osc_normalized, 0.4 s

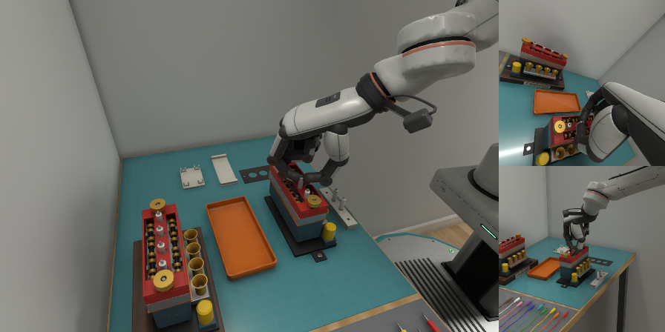R 679 71 118, 5 -2 -100, 89 -45 6, 0, tips 25 53 154, 27 77 156, 9 64 90, -15 61 80, -31 60 72. Base. Camera 845 469 462, -13 -80 -59, -99 16 1

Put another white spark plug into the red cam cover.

[0.000, -0.001, -0.038, 0.000, 0.000, 0.000, 0.99, 0.009, 0.065, -0.046, 0.015, -0.066, -0.052, 0.000, 0.000, -0.005, 0.003, -0.004, -0.002, -0.002, -0.004, -0.001, 0.000, 0.000, 0.000]
